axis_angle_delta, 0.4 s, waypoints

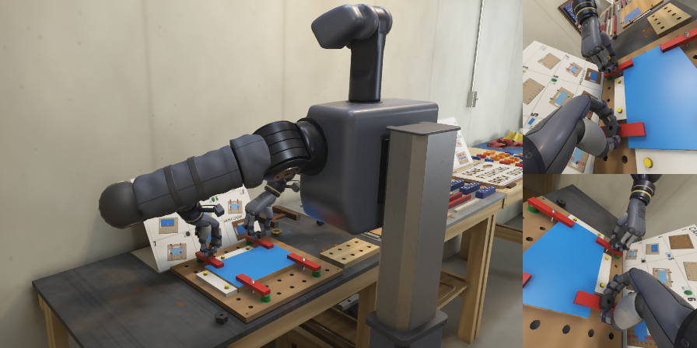R 473 -3 54, 0 -1 -100, 12 99 -1, 25, tips 14 27 124, 24 67 125, 6 66 125, -10 41 58, -21 40 53. L 447 196 54, 0 1 -100, -52 86 1, 25, tips 15 -26 124, 24 -66 125, 6 -66 125, -10 -41 57, -21 -41 52. Base. Camera -647 763 628, 79 -55 -26, -57 -82 0

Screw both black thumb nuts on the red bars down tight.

right position: -0.1 0.1 0.0; rotation: 0.01 0.00 -1.00 37.6; gripper: 1.0; thumb: 0.3 1.8 -0.5; index: -0.2 -1.1 -0.3; middle: 0.0 -0.9 -0.3; ring: 0.0 0.0 -0.1; little: 0.0 0.0 0.0
left position: 0.1 0.0 0.0; rotation: -0.01 0.01 -1.00 36.6; gripper: 1.1; thumb: 0.0 -1.8 -0.5; index: -0.1 0.7 -0.2; middle: 0.0 0.7 -0.2; ring: 0.0 -0.1 -0.1; little: 0.0 0.0 0.0
base: 0.0 0.0 0.0
